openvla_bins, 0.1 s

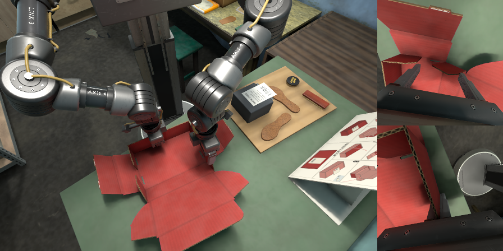R -120 65 811, 5 52 85, -39 -77 50, 3. L 54 79 705, 5 53 85, 37 78 -51, 93. Base. Camera 727, -5 -54 -84

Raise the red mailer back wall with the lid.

128 128 128 128 128 128 0 125 123 131 128 128 128 212 128 128 128
